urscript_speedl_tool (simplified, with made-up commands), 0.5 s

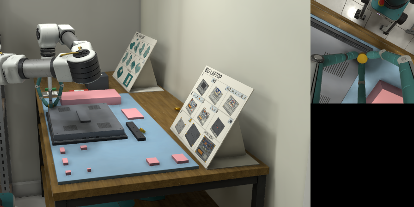R -427 494 1765, 0 100 0, -25 0 97, 19, tips 0 -16 200, 14 9 200, -14 7 200. Base. Camera 553, 0 27 96, 100 -1 0

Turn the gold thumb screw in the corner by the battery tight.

speedl(in_tool([0.000, 0.001, 0.000, 0.00, 0.00, 0.39]), a=5)
rq_move(252)
set_thumb([0.000, 0.012, -0.005])
set_index([-0.014, -0.012, -0.009])
set_middle([0.018, -0.010, -0.009])
set_base([0.000, 0.000, 0.000])
